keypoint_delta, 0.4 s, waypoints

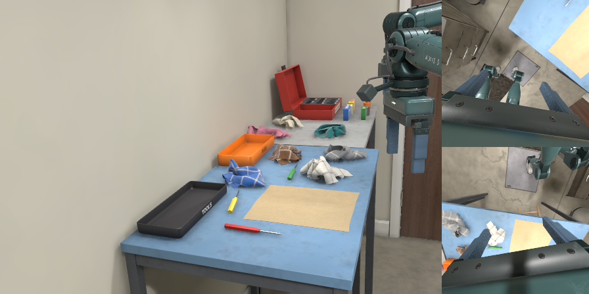R 454 240 1128, 0 100 0, -1 0 -100, 110. L 335 269 780, 0 100 0, 1 0 100, 110. Base. Camera 499, -2 28 96, 100 7 0

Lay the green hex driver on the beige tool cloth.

R500500501 L500500501 B537470465
